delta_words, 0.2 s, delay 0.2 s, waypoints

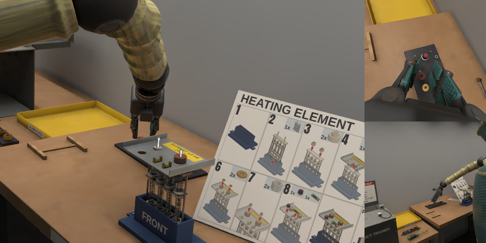R -49 566 1494, -4 83 56, 100 0 7, 32. Camera 646, 3 34 94, 100 -9 0

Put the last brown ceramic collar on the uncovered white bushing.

R down 24 away 1
